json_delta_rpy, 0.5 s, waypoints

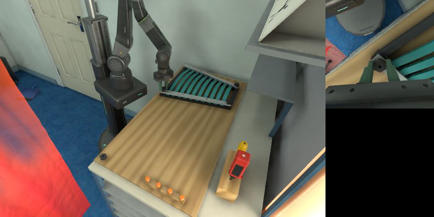R 333 121 62, 0 0 -100, 23 97 0, 28. Base. Camera 1010 -538 745, -53 52 -67, 69 72 1

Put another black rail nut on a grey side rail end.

{"arm": {"position": {"x": 1.0, "y": 0.1, "z": -0.2}, "rotation": {"roll": -0.1, "pitch": 0.0, "yaw": -64.4}, "grip": 0.00}, "base": {"forward": 0.1, "left": -0.1, "turn_left": 0.0}}
